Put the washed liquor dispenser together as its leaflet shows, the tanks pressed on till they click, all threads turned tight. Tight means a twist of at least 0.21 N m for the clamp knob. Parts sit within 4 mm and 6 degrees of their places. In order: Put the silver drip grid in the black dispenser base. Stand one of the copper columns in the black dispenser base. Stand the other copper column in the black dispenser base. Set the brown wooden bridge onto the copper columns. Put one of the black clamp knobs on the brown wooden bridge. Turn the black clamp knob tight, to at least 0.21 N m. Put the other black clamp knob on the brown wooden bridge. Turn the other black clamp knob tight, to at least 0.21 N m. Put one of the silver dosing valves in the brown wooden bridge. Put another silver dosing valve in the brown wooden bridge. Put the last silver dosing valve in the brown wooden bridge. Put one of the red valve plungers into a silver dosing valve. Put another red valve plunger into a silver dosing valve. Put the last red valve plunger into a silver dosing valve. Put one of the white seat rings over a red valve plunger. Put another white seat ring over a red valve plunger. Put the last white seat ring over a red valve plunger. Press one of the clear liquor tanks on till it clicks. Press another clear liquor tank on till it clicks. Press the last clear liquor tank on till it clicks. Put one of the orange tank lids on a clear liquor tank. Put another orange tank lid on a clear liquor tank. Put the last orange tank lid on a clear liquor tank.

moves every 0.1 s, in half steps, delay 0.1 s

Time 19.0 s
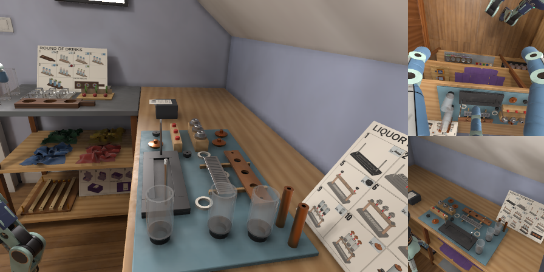C525 R382530366500600500522500598142t500418647i571541647m429541647e315442415

hold
B503499502
B511497508
B522494516
B532490524
B542488532
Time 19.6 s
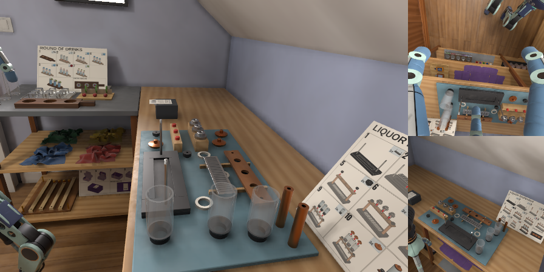C525 R389530366500600500519500598142t500418647i571541647m429541647e319442413

B550486538
B557485542
B562484545
B564483547
B563483548
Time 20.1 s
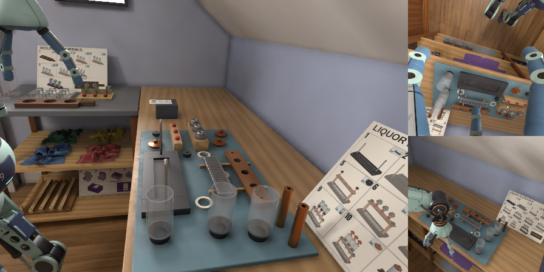C525 R424530365500600500504500600142t500418647i571541647m429541647e345442402

B562484547
B558485544
B553486540
B547487535
B538489529
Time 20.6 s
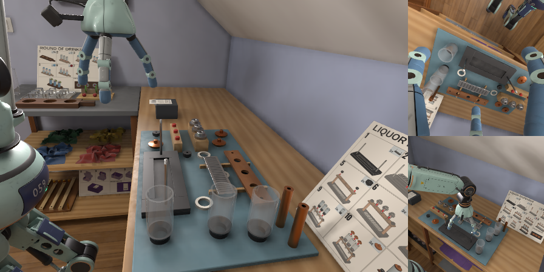C525 R460530370500600500487500599142t500418647i571541647m429541647e377442394

B528492522
B517495514
B507498505
hold
hold
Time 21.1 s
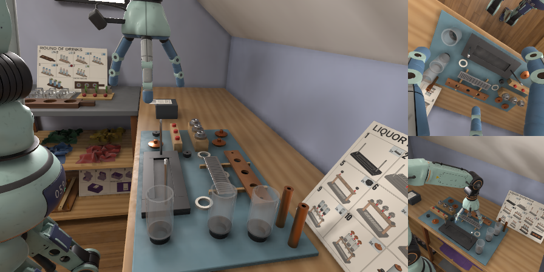C525 R473530374500600500481500598142t500418647i571541647m429541647e391442392

hold
hold
hold
hold
hold
R511496509t500512500i490494500m510494500
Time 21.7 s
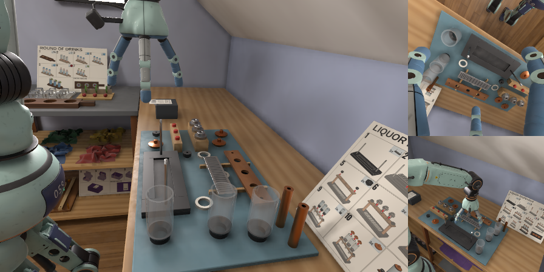C525 R472530374500600500481500598142t500418647i571541647m429541647e391442392

R524498519500504500500
R546522535500514500500t500511500i491495500m509495500
R564552547500526500500t500507499i491495499m509495499
R575570556500544500500t500506500i491495500m509495500
R577578560500560500500t500505500i491495500m509495500
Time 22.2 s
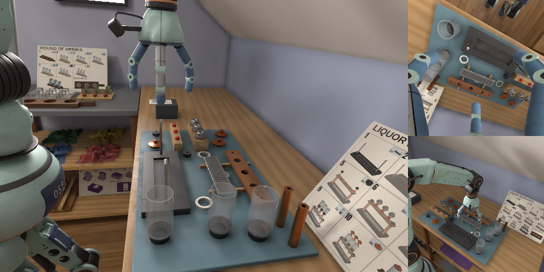C525 R481535381500600499492501600121t500432647i559534647m441534647e400443391

R577582562502572498500t500506500i490494500m510494500
R577582560502580498500t500507500i490494500m510494500
R577584560500586498500t500508500i496498500m504498500
R577586558500588498500t500508500i496498500m504498500
R573590556502584498500t500508500
